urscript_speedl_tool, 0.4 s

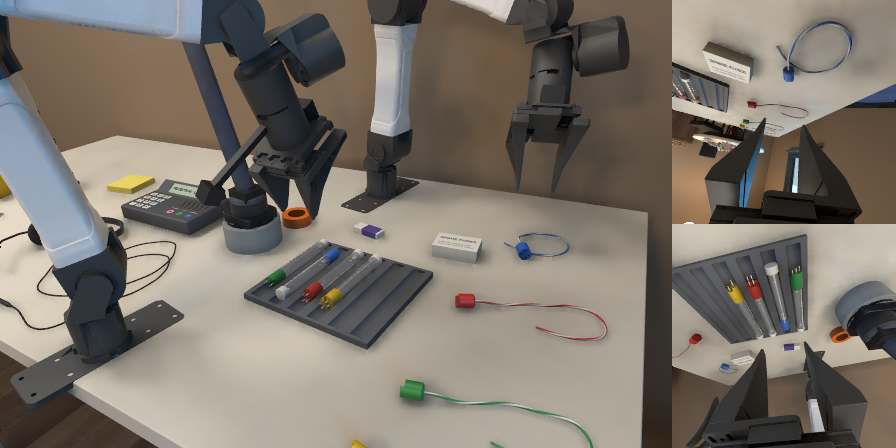R -68 261 590, 24 90 36, -82 -1 57, 50. L 282 272 657, -21 79 -57, 95 4 -30, 45. Camera 387, -3 44 90, 100 6 0

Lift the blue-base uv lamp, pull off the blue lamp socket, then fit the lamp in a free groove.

halt
